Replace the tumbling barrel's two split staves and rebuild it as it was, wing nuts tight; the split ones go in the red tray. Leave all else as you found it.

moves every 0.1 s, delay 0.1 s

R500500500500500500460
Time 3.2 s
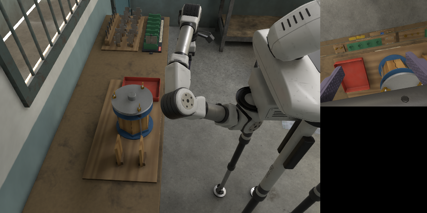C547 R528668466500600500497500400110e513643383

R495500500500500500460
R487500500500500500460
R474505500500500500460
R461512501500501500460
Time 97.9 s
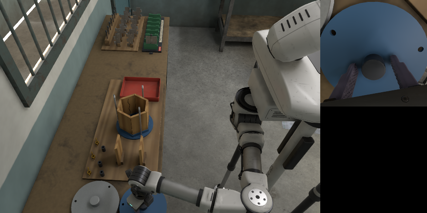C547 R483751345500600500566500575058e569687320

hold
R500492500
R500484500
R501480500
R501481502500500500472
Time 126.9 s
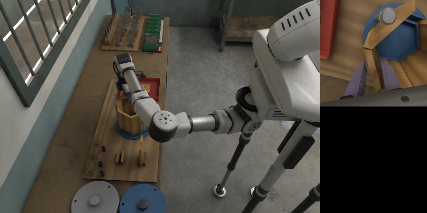C547 R461721464500600501544501410026e501672383

hold
R500486500
R500470499500499500504
R502457493500497500500
R505454483500494500500
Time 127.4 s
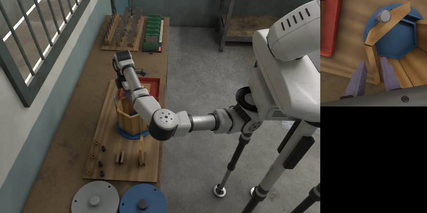C547 R461713464500600501545501411026e502667384

R509458469500489500500
R512465458500484500500
R514475450500478500500
R515483446500475499500
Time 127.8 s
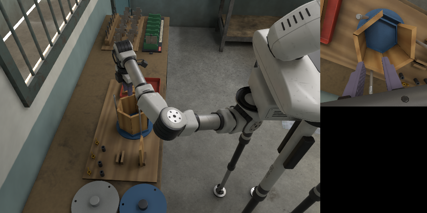C547 R465696450499600501560501420030e510659371

R516491444500472499500
R516496443500471499500
R516503443500471499500
R515509443499471499500
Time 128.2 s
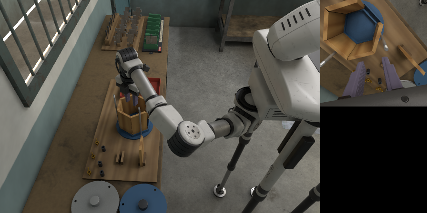C547 R471693427499600501587501450030e524657352

R515516445499474499500
R514523449500477500500
R512532457500482500500
R509537467500488500500
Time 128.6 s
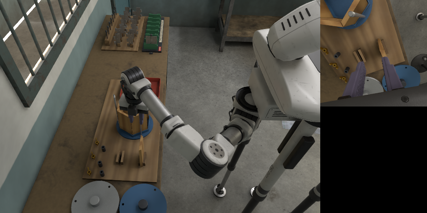C547 R477701405499600501599501485030e539662337

R505533481499493500500
R502525491
R501513498
hold
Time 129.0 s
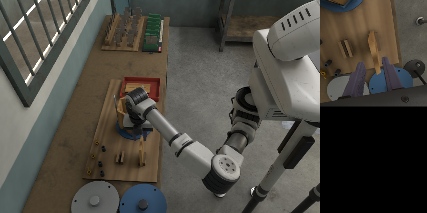C547 R479713397500600500600500493030e542667333

R500500500
hold
R500501500
R501509500
R501518501
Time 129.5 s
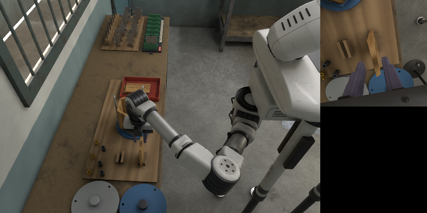C547 R479714397499600500600501493030e542667333

R501521501
R501519500
R501511500
hold
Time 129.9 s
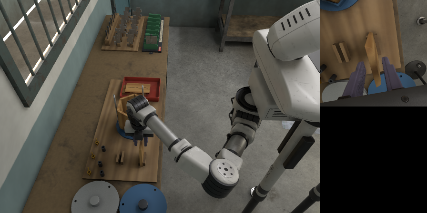C547 R480722397500600500600500493030e542671332

R500500500
R500500500500500500470
hold
hold
hold
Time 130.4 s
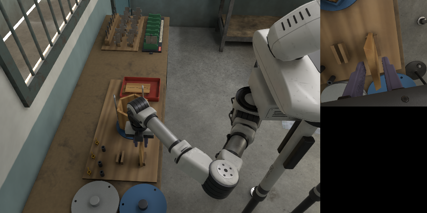C547 R480722398500600500600500493016e542671332

hold
hold
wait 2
R500493500
R500485500
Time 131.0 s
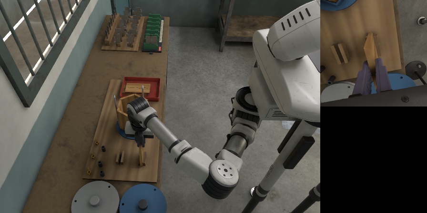C547 R480721398500600500600500493009e542670332

R500480500
R501480502500499500500
R503484509500495499500
R506488517500489500500
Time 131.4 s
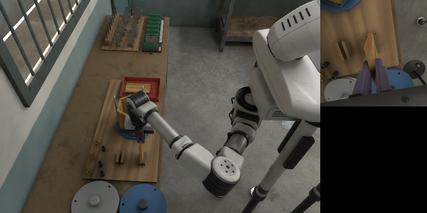C547 R481714399500600500600500496009e542666334

R509491525500475500500
R511493529501461500500
R510496529501452500500
R509497526500448501500e491489511
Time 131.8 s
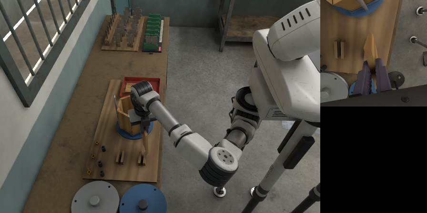C547 R485711410500600500590500544009e540658338

R508498524500446500500e489497509
R507499522501446500500e487502509
R507499521501446500500e487504508
R507499521500447500500e488500509
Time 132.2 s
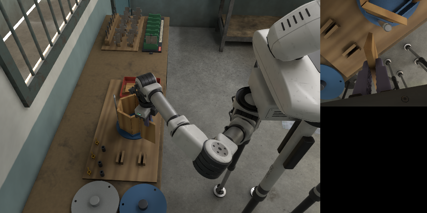C547 R488710419500600500533500594009e535658342

R506500521500447500500e486503510
R506500521500446500500e489496512
R506500522500446500500e487499512
R506500522500446500500e487497513
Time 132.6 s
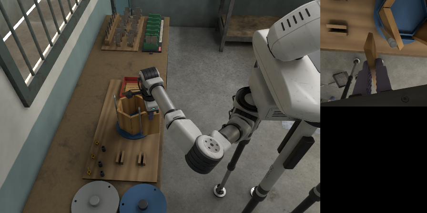C547 R490710428500600500458500591009e529657347

R505501524500446500500e485501513
R505501526500447500500e483502517
R504502530500450500500e481501521
R502503531500455500500e484492524
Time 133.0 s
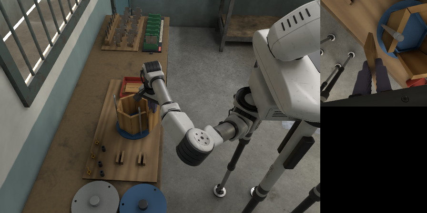C547 R493711439500600500407500538009e522657354

R497505527500469500500e487490522
R492505520501483501500e490494517
R493504510501493500500
hold
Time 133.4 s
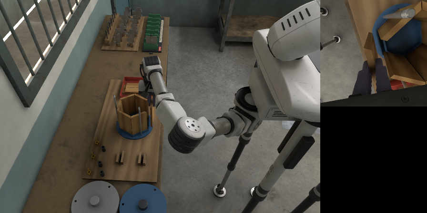C547 R490713448500600500400500507009e518655361

hold
R500499500500500501500
hold
hold
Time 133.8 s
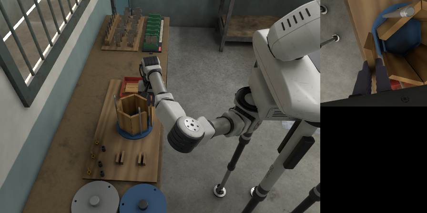C547 R490713448500600500400500507009e518655361

R495502501500499499500
R489504501
R486504501
R487503501
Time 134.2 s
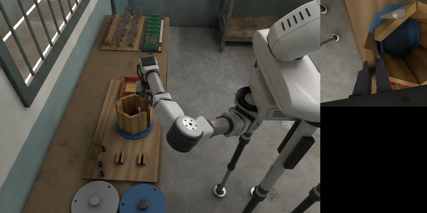C547 R487714448501600500400501506009e517656363

R492505501
R497507500
R500509500
R500510500
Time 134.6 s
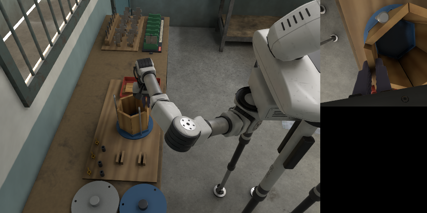C547 R485717448501600500400500506009e516657363

R500511500
R500510500
R501506500
hold
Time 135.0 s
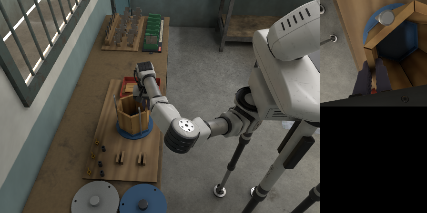C547 R485720448500600501400500506009e515658363

hold
R500502500
R500503500500500499517
hold
